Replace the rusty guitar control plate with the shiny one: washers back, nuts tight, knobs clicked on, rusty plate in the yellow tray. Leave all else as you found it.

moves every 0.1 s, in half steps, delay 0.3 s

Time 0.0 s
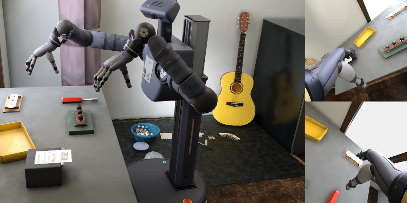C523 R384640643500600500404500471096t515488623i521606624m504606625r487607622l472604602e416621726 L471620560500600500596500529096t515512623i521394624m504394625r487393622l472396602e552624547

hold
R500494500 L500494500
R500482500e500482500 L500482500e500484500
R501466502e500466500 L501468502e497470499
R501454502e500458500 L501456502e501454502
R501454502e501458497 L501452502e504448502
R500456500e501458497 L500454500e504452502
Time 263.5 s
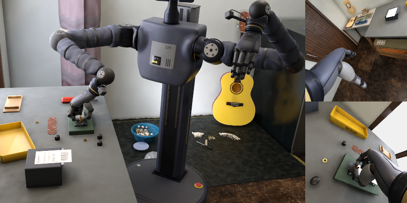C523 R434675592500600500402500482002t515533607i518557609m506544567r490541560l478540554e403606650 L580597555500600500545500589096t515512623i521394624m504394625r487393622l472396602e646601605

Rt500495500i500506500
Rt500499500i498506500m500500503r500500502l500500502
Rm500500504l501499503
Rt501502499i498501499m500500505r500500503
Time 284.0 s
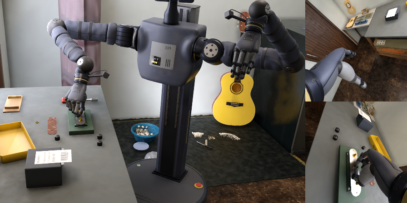C523 R431674604501600501467501406002t518535606i519557608m506545563r490542556l478542551e390601689 L580597556500600500545500589096t515512623i521394624m504394625r487393622l472396602e646601605

R501500502501608502500e537514394
R504502502501608502500e540514406
R504502502503608501500e546488412
R504500502503606501500e548456422
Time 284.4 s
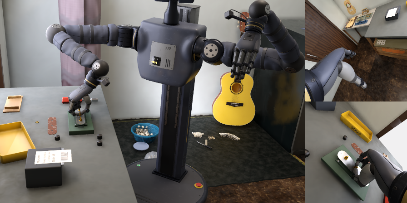C523 R431674604501600499409501459002t518534606i519557608m506545563r490542556l478542551e394603669 L580597555500600500545500589096t515512623i521394624m504394625r487393622l472396602e646600605

R503500501504576502500e535456450
R502500499501532502500
hold
R500500500
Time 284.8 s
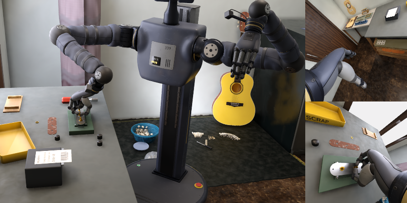C523 R432674605500600500408500540002t518534606i519557608m506545563r490542556l478542551e405598648 L580597555500600500545500589096t515512623i521394624m504394625r487393622l472396602e646600605

Rt501505498r500501500
R500500500502496499500t501502499i500497498
R500500500500488500500t500499500i500501500r500499500
R500502500500458500500t500498500i500502500r500499500
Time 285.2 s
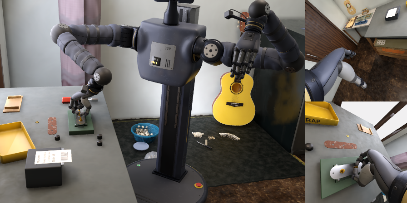C523 R432674605500600499410500543002t518534606i519557608m506545563r490542556l478542551e405598648 L580597556500600500545500589096t515512623i521394624m504394625r487393622l472396602e646600605

R499502498500420500500t500496500i500503500e481476533
R499500498500398500500t500498500i500504500
R500498500500392500500
R498498501500392500500i499503500m500499505r500499504l500499503e465484583
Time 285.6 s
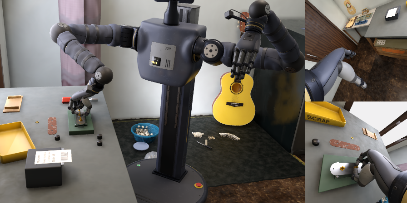C523 R432674604500600500401500511005t518532606i519559608m506545563r490542556l478542551e403596652 L580597555500600500545500589096t515512623i521394624m504394625r487393622l472396602e646600605

R499500498500392500500m500499506e461500600
R501500497499392498500m500500506r500499507l501498506
R500500500499392498500m500500506l500499503
R498498501497402499500m500500505r500499504
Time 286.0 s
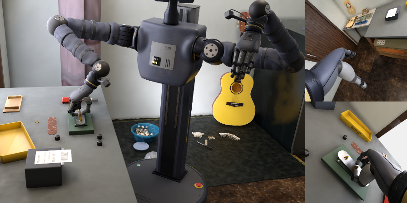C523 R432674604500600501419501442007t518531606i519562608m506544565r490541558l478541552e397593664 L580597556500600500545500589096t515512623i521394624m504394625r487393622l472396602e646600605

R497500499497416499500m500499504r500500502l500500502
R499500498499422498500m500500503r500500502e501478532
R501500497499434498500r500500502
R501498497500448500500m500500501l501500502
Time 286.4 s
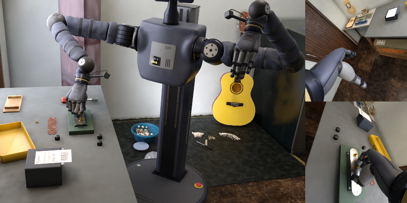C523 R432674604500600501483501401007t518531606i518563608m506544572r490540564l478540556e391595686 L580597556500600500545500589096t515512623i521394624m504394625r487393622l472396602e646601605

R500500500500454500500
R497500499500456500500e501502494
R497500499500452500500e493536504
R500500500500446500500e490554504
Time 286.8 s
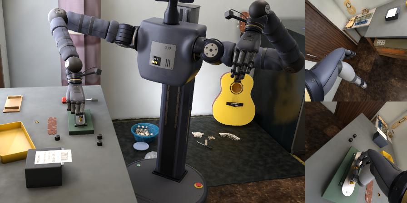C523 R432674604500600501529501404006t518532606i518563608m506544574r490540566l479540559e392589689 L580597555500600500545500589096t515512623i521394624m504394625r487393622l472396602e646601605

R501500502500442500500
R501500502500440500500
R503500501499428498500
R504500500500410500500e506522442
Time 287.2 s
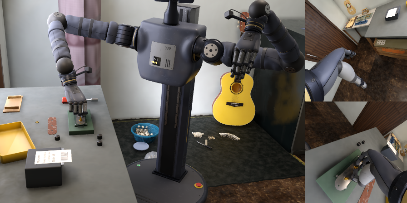C523 R432674604499600501567501426007t518532606i518563608m506543574r490540566l479540559e391596689 L580597556500600500545500589096t515512623i521394624m504394625r487393622l472396602e646600605

R503500501500398500500
R503500501500392500500e520510412
R501500502500392500500
R501500502500392500500e532502409
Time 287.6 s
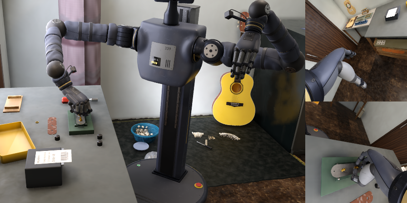C523 R432674604499600500596501472007t518532606i518563608m506543574r490540566l479540559e391601682 L580597556500600500545500589096t515512623i521394624m504394625r487393622l472396602e646600605

R501500502501390502500
R499502503501390502500e539494423
R498502501501392502500
R498500501499392503500e536488444
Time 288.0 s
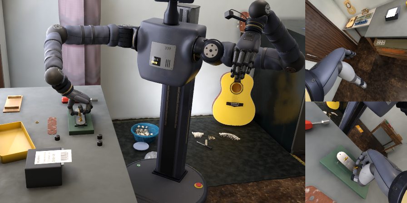C523 R433674604501600500580500561007t518532606i518563608m506543574r490540566l479540559e399603658 L580597556500600500545500589096t515512623i521394624m504394625r487393622l472396602e646600605

R497500502499392503500
R497500502499392503500e522482472
R498500501499416503500
R498498501501460502500
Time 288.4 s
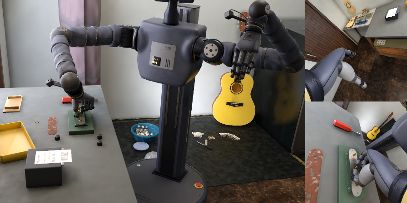C523 R432674604501600500509500600007t518532606i518563608m506543574r490540566l479540559e406601646 L580597555500600500545500589096t515512623i521394624m504394625r487393622l472396602e646600605

hold
hold
hold
R500500500498504501500t499505500i500494499
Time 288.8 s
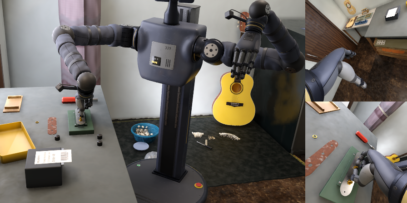C523 R432674605500600500471500596007t518532606i518563608m506543574r490540566l479540559e408599644 L580597556500600500545500589096t515512623i521394624m504394625r487393622l472396602e646600605

R500500500498508501500
R500500500500512500500t500504500i500495500
R500502500502514499500t500498500i500495500
R501502502499520498500i500499500
